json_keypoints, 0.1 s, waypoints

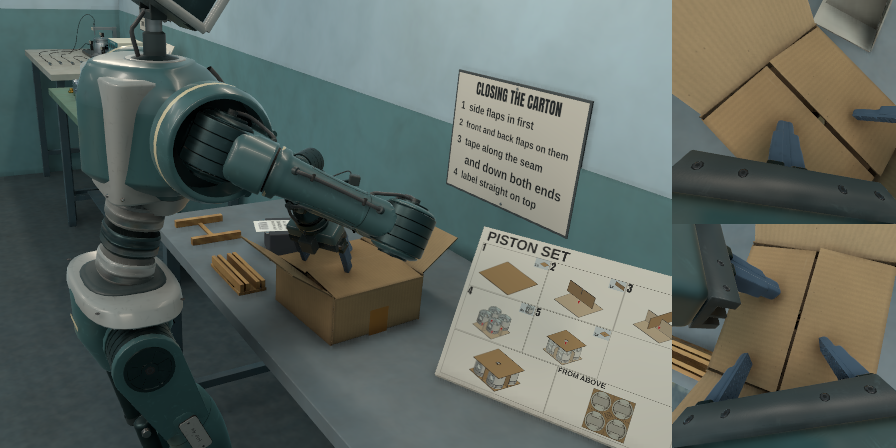R 375 -16 133, 44 27 -86, 51 -86 -1, 94. L 458 37 128, 30 -41 -86, -80 -61 1, 0. Base. Camera -314 -1158 733, 49 79 -36, 86 -51 5
{"right": {"points": [322.4, -47.8, 236.5, 345.6, 33.2, 133.8, 404.1, -64.5, 133.0]}, "left": {"points": [421.7, 85.7, 231.5, 449.8, 30.8, 128.1, 465.7, 42.9, 128.0]}, "base": [0.0, 0.0, 0.000]}

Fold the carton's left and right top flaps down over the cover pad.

{"right": {"points": [322.3, -50.1, 228.7, 344.2, 31.2, 126.1, 403.4, -66.0, 124.8]}, "left": {"points": [421.6, 87.9, 230.0, 449.0, 33.5, 126.2, 465.0, 45.6, 125.9]}, "base": [-0.2, 0.0, 0.001]}
